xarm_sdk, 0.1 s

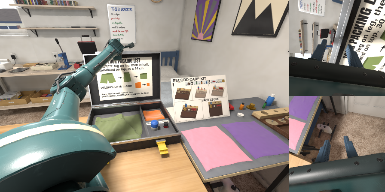R 444 -243 1070, 67 1 -74, 0 -100 -2, 36. L 495 820 1210, 48 84 -25, -12 -22 -97, 51. Base. Head 50 28. Camera 88 70 1338, 57 68 -47, 77 -64 0
right.set_servo_cartesian([443.5, -243.2, 1070.4, -178.6, -41.8, -1.0])
right.set_gripper_position(278)
left.set_servo_cartesian([495.0, 820.4, 1209.8, -104.5, -0.2, -29.8])
left.set_gripper_position(395)
base.move(0.0, 0.0, 0.0)
head.move(49.9, 27.9)

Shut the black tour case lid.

right.set_servo_cartesian([443.4, -243.2, 1070.5, -178.6, -41.9, -1.0])
left.set_servo_cartesian([497.4, 824.9, 1209.9, -105.0, -0.2, -29.8])
left.set_gripper_position(372)
head.move(49.8, 27.9)
